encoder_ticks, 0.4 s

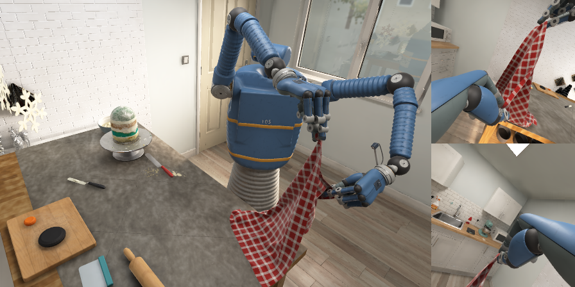R joints 159 -7 21 90 -33 5 31, 823 70 546, 51 24 -82, 75 34 57, 0, tips 26 62 199, 30 86 201, 11 72 101, -19 69 90. L joints 126 40 17 89 45 -43 -62, 716 222 208, -23 -78 -58, -94 33 -7, 0, tips 27 -60 199, 32 -85 201, 11 -72 101, -19 -69 90. Torso joints 328. Camera 1649 -242 960, -86 -3 -50, -6 100 5
3862,1966,2281,3078,1677,2104,2400,0,26,62,199,30,86,201,11,72,101,-19,69,90,3478,2498,2246,3064,2561,1562,1343,0,27,-60,199,32,-85,201,11,-72,101,-19,-69,90,328

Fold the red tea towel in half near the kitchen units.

3884,2129,2309,3109,1604,2061,2331,0,29,91,188,35,59,190,11,72,101,-19,69,90,3653,2526,2263,3273,2618,1760,1313,0,29,-89,189,35,-58,191,11,-72,101,-19,-68,90,327
